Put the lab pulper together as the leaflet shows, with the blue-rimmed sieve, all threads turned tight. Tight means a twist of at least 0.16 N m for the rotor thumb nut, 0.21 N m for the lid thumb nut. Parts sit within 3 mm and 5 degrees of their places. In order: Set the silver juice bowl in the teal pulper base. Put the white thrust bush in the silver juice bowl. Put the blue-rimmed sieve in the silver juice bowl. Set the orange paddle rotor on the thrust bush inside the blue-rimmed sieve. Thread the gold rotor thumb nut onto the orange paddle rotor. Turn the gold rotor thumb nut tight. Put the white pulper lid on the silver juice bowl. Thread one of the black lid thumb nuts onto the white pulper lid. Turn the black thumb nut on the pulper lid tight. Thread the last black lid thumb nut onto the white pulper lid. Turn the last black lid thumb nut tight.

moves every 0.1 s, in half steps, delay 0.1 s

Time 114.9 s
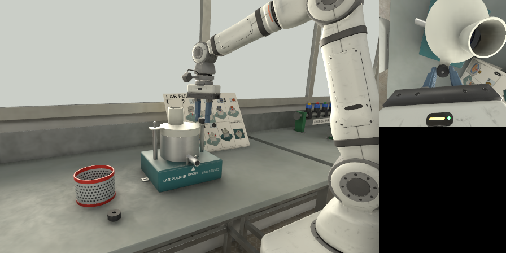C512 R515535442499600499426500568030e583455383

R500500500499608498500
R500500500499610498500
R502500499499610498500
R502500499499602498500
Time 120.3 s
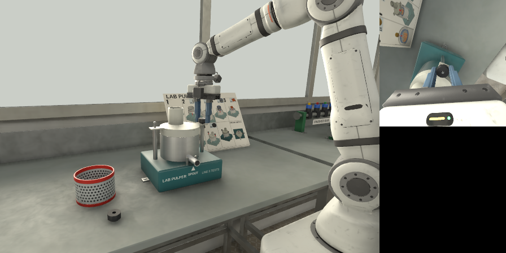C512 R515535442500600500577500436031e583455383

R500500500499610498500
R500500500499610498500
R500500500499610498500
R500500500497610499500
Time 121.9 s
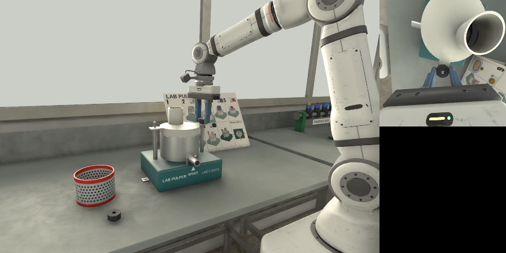C512 R515536442499600500433499574031e583455383

R500500500499610498500
R500500500497610499500
R500500500497610499500
R500500500497602499500
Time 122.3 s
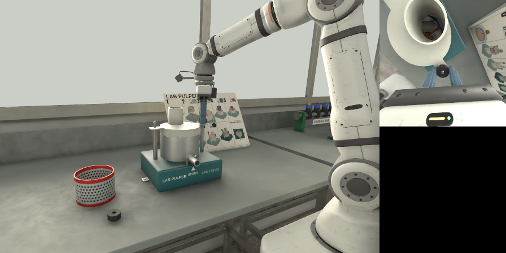C512 R515536442499600500510500600031e583455383

R502500499498564501500
R500500500500524500500
hold
hold
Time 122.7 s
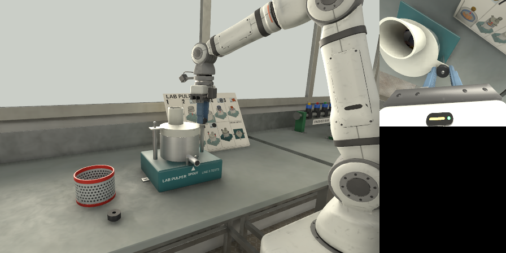C512 R515536442500600500547500588031e583455383

R500500500498500501510
R500500500498500501508
hold
hold
R502500499500490500500
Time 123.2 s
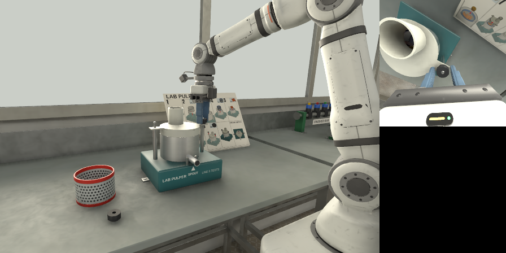C512 R515536442499600499547501588039e583455384

R502500499500450500500
R500498500500406500500
R498498501500386500500
R500500500501382502500
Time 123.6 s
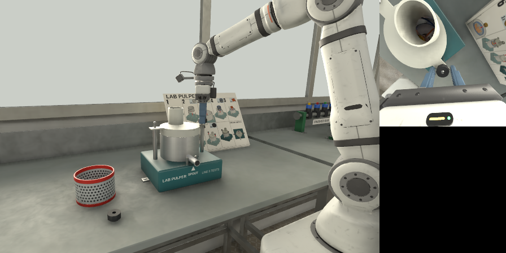C512 R515535442500600499501501600039e583455384

R500500500501380502500
R500500500500380500500
R500500500500380500500
R500500500498382501500
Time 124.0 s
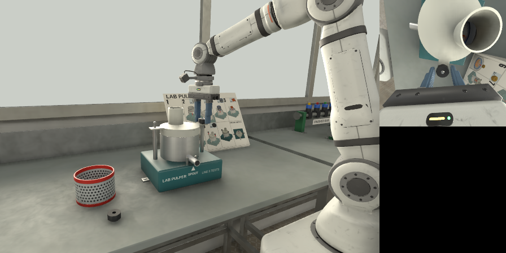C512 R515536442500600500423500563039e583455383

R502498499498382501500
R500500500500380500500
R500500500501380502500
R500500500501382502500
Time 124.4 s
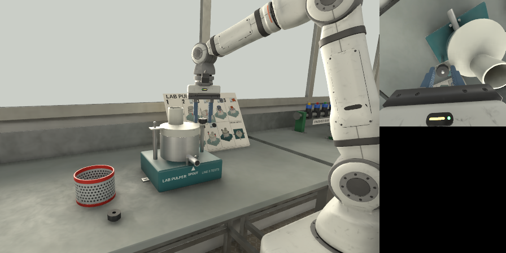C512 R515536442500600499402500479039e583455384

R500500500500382500500
R500500500500380500500
R500500500500380500500
R502498499501382502500
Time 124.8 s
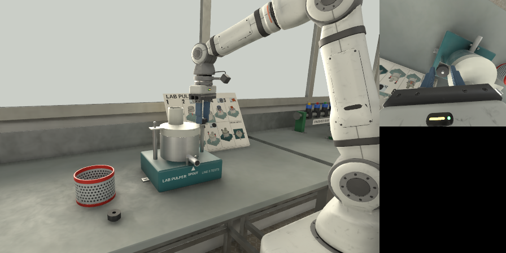C512 R515536442500600499455499411039e583455384

R500498500501382502500
R500500500500382500500
R500500500500380500500
R500500500500380500500
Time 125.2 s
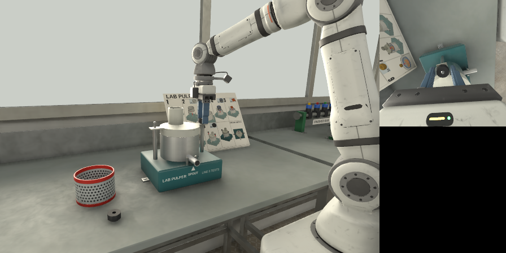C512 R515536442500600499541499409039e583455384

R500500500501382502500
R500500500501382502500
R500500500500380500500
R500500500500388500500
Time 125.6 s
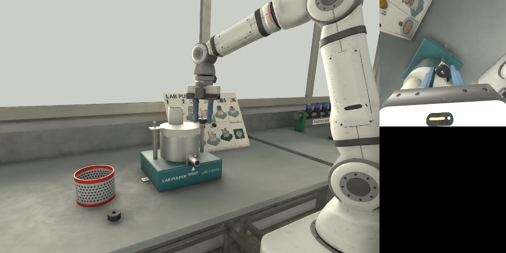C512 R515536442500600500597500475039e583455383

R500500500500430500500
hold
hold
hold
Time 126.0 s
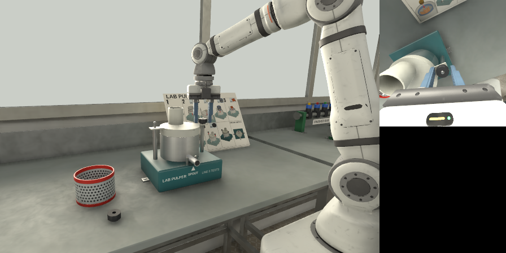C512 R515536442500600500599500517039e583455384

R500500500500500500487
hold
hold
hold
R500498500500508500500
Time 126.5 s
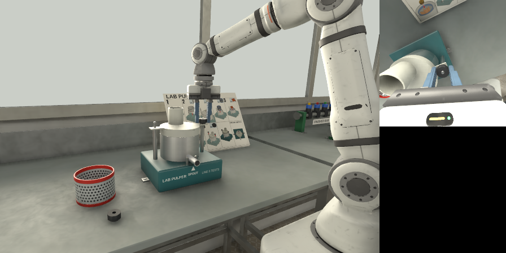C512 R515536442500600500599500517030e583455384

R500500500500548500493
R500500500500590500500
R500500500500610500504
R500500500500614500500
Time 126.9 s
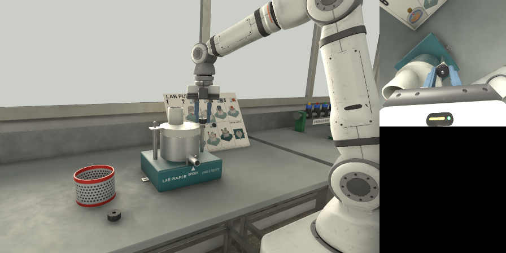C512 R515536442500600500598500482030e583455384

R500500500500614500500
R500500500500614500500
R500500500499616498500
R500500500499616498500
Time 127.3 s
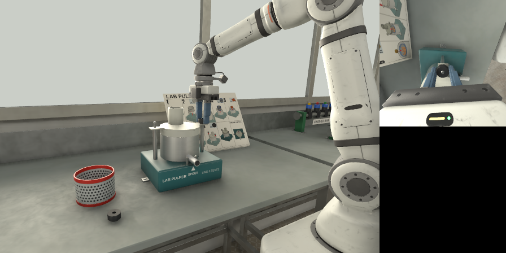C512 R515536442499600500551500414030e583455383

R500500500499614498500
R500500500499614498500
R500500500499614498500
R500500500499614498500
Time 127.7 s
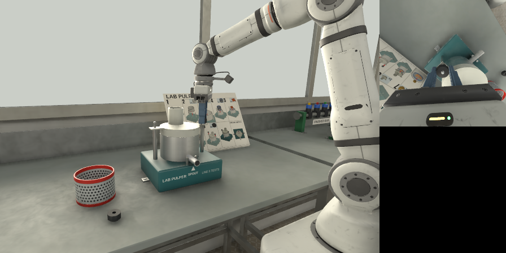C512 R515536442499600500468500405030e583455383

R500500500499614498500
R500500500499614498500
R500500500499614498500
R500500500499616498500
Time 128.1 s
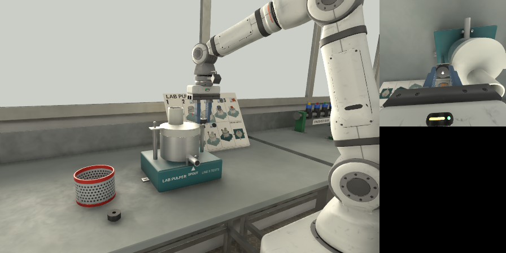C512 R515536442499600500408499462030e583455383

R500500500499616498500
R500500500497614499500
R500500500497614499500
R500500500499614498500
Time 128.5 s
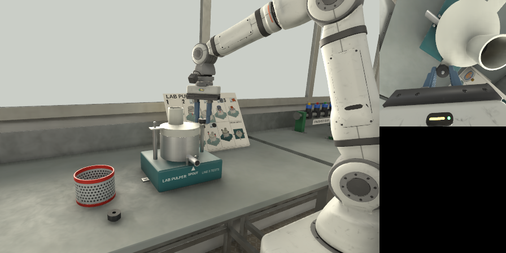C512 R515536442499600500411499546030e583455383

R500500500499614498500
R500500500499610498500
R500500500499592498500
R500500500497568499500
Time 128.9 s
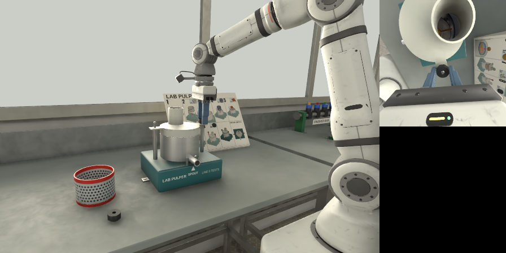C512 R515536442499600500474500597030e583455383

R500500500498540501500
hold
hold
R502500499500502500510
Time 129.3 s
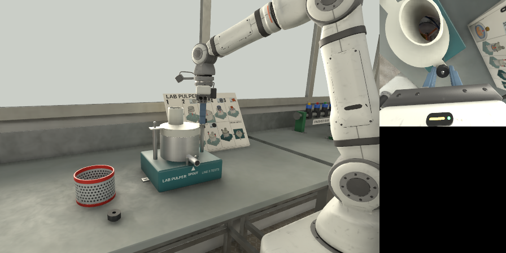C512 R515536442499600499505501600031e583455384

R502500499500502500508
hold
hold
hold
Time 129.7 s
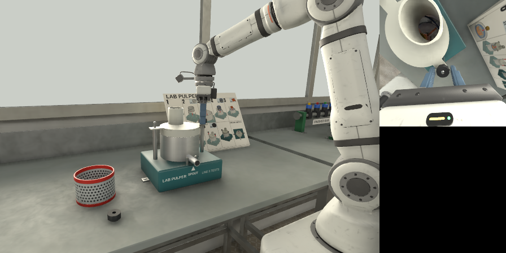C512 R515536442499600499506501600039e583455383

hold
R500484500500500500513
R499468498500498500500
R496452484500488500500
R491444467500474500500
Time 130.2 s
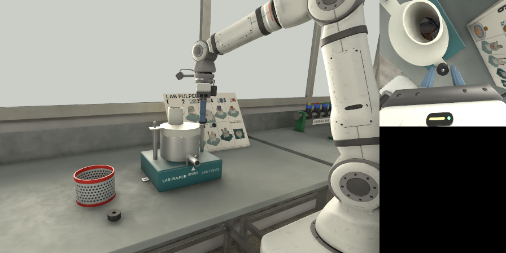C512 R515533442499600499506501600039e584455383

R486454445500454500500
R481474428500438500500
R473494418500430500500
R467508416500426500500
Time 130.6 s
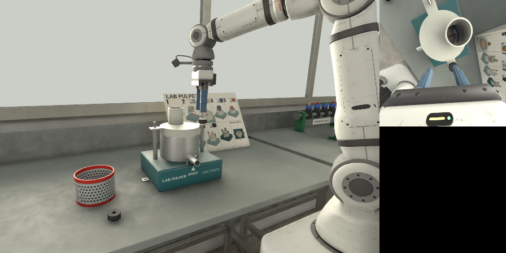C512 R512523431499600500474500596052e587454378

R462518418500422500500
R457522423500422500500
R452526427498424501500
R449532428498424501500
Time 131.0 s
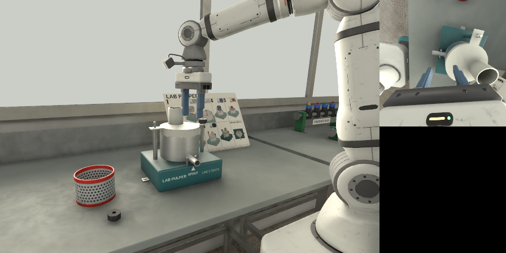C512 R504527413500600500425500566052e587453374

R445536430498424501500
R444536432500424500500
R441538436500422500500
R439542437498422501500
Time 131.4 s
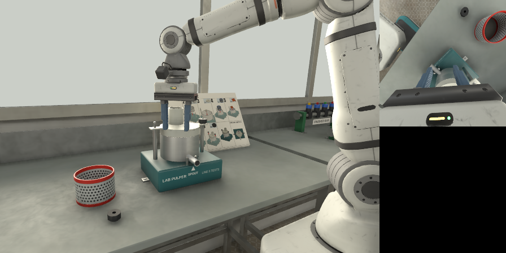C512 R492534397500600500401500515052e579455373

R435544438498424501500
R436544440499424503500
R436544440499424503500
R436546440500424500500
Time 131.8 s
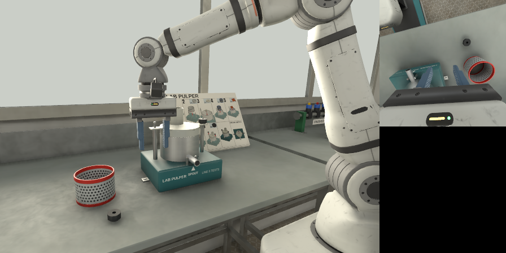C512 R479543384500600500410500457052e567459372

R434552441500424500500
R439558443500426500500
R450568452498438501500
R461576464498454501500
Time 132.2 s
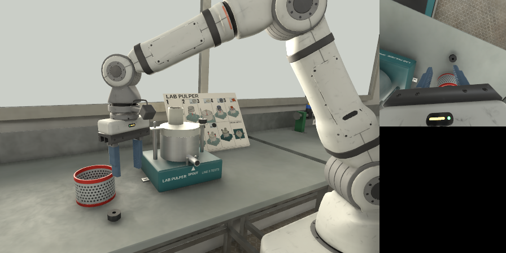C512 R465555370500600500447500415052e552465368

R476572479501472502500
R489556489501486502500
R498534494
R499518498
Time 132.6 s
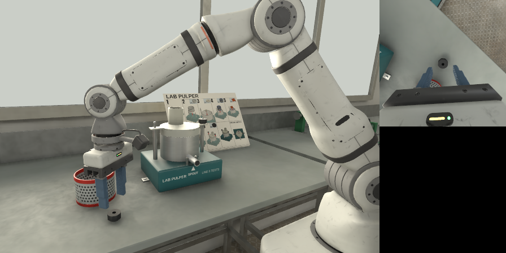C512 R459570365500600500469500405052e543472366

hold
hold
hold
R501500502500498500500
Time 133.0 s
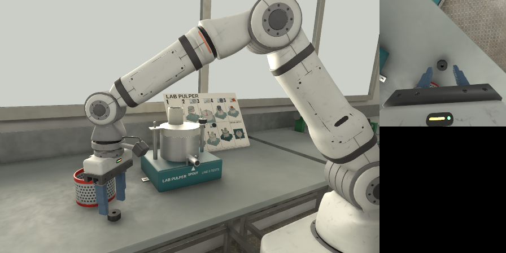C512 R459572365500600500469500405052e542472366

hold
hold
hold
R502514499
R503530501
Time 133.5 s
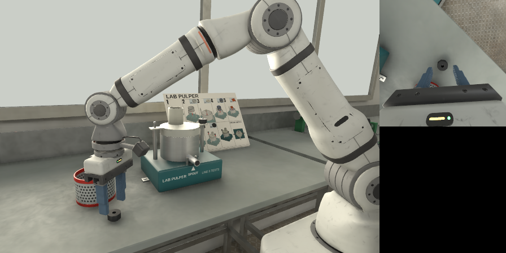C512 R459572365500600500470500405052e542472366

R503536501
R503532501
R500520500
hold
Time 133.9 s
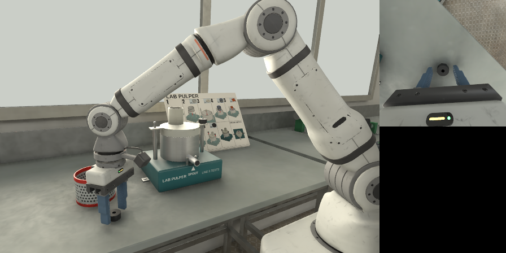C512 R460579365500600500470500405052e540474366

hold
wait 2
R500498500500500500474
hold
hold
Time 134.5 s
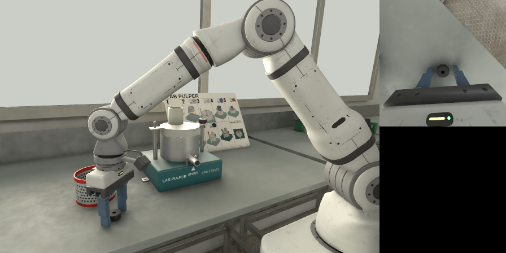C512 R459580365500600500470500405052e539474366

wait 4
R500500500500500500493
hold
hold
R500500500500500500504
hold
hold
R500488500
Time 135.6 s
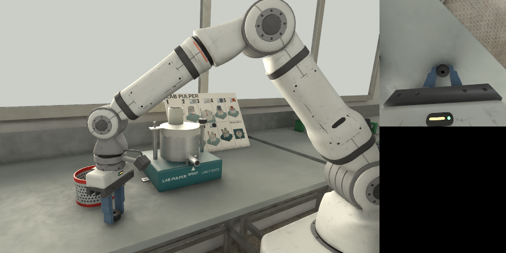C512 R459580365500600500470500405030e539474366

R502472504500498500500
R505454513500482500500
R510444524500462500500
R513442536500444500500
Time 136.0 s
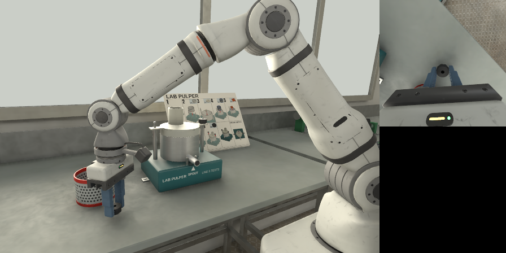C512 R460574366500600500476500403030e542472367

R516446543500434500500
R517450547499428498500
R518450549499426498500
R518452549500424500500
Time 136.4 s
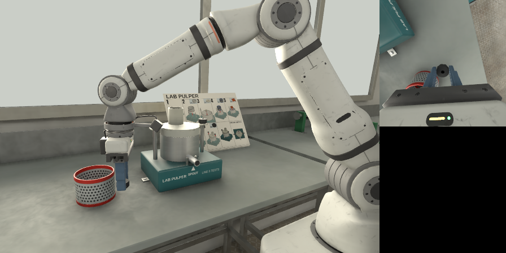C512 R463562375500600499523500403030e548468370

R517452551501424502500
R516454550502424499500
R518454549502424499500
R518454549500424500500
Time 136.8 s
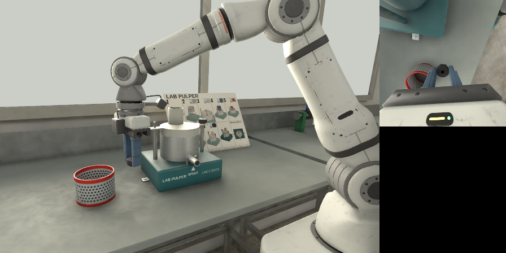C512 R467552386500600500572500430030e554465374

R518452549500424500500
R516454550500424500500
R516454550500424500500
R518452549500424500500
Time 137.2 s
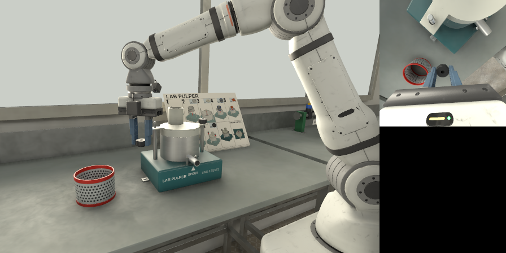C512 R470542397500600499598500480030e559463377

R518452549500424500500
R518454549500424500500
R518454549500424500500
R517458547500426500500
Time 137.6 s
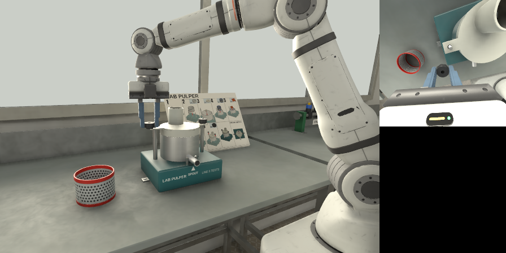C512 R474531407500600499593500536030e562462380

R516466543500432500500
R512488534500450500500
R507508523500468500500
R504514509500482500500
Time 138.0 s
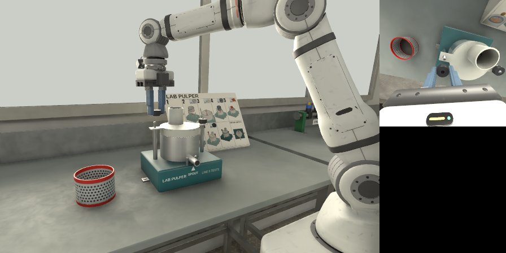C512 R478525417500600499566501575030e563461383

R502510504500492500500
hold
hold
R500500500
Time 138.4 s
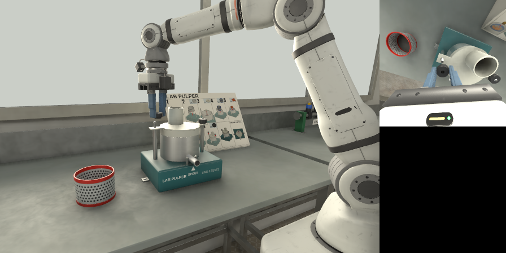C512 R478527418500600499559501581030e563462383

hold
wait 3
R492504506503498501500
R484508513
R485510511
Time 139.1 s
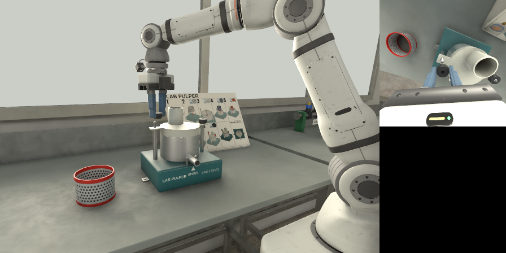C512 R477527419500600500558500581030e563462383

R492510506
R498508501
R500508500
R500510500
